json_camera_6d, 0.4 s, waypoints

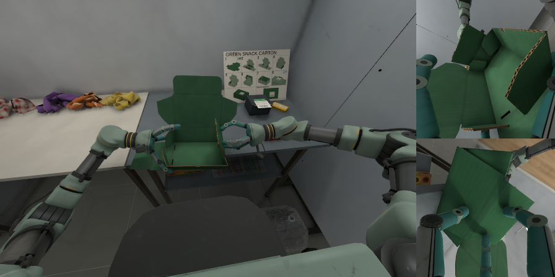R 70 3 560, -98 17 13, -21 -66 -72, 70, tips 0 -43 147, 37 22 146, -37 22 147. L -125 24 560, 97 11 22, -5 97 -25, 142, tips 0 105 130, 82 -48 139, -94 -55 130. Base. Head -8 46. Camera 1303, 0 -69 -72
{"right": {"position": [0.070, 0.003, 0.560], "rotation": [0.037, 0.728, -0.684, -0.213, -0.663, -0.717], "gripper": 0.070, "thumb": [0.000, -0.043, 0.147], "index": [0.037, 0.022, 0.146], "middle": [-0.037, 0.022, 0.147]}, "left": {"position": [-0.125, 0.024, 0.560], "rotation": [0.241, -0.232, -0.942, -0.049, 0.967, -0.251], "gripper": 0.142, "thumb": [0.000, 0.105, 0.130], "index": [0.082, -0.048, 0.139], "middle": [-0.094, -0.055, 0.130]}, "base": [0.000, 0.000, 0.000], "head": [-0.138, 0.804]}

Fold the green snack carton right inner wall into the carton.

{"right": {"position": [0.063, 0.008, 0.557], "rotation": [0.008, 0.741, -0.671, -0.399, -0.613, -0.682], "gripper": 0.071, "thumb": [0.000, -0.043, 0.146], "index": [0.036, 0.021, 0.146], "middle": [-0.038, 0.022, 0.147]}, "left": {"position": [-0.124, 0.026, 0.560], "rotation": [0.234, -0.230, -0.945, -0.053, 0.967, -0.249], "gripper": 0.142, "thumb": [0.000, 0.099, 0.134], "index": [0.079, -0.046, 0.140], "middle": [-0.086, -0.049, 0.136]}, "base": [0.000, 0.000, 0.000], "head": [-0.138, 0.803]}
